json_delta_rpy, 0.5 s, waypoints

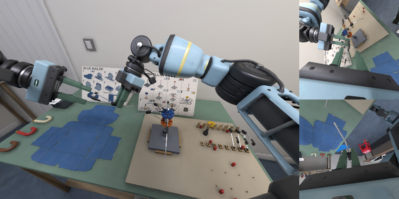R 502 32 1124, -27 52 -81, -92 -38 6, 13. L 498 132 1177, -2 -84 -54, -27 53 -81, 36. Base. Head -12 36. Camera 187 -19 1356, 79 -17 -59, -21 -98 0

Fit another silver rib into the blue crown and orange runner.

{"right": {"position": {"x": 0.2, "y": 0.7, "z": 0.0}, "grip": 0.08}, "left": {"position": {"x": 1.3, "y": -34.0, "z": -22.0}}, "base": {"forward": 0.0, "left": 0.1, "turn_left": 0.0}}
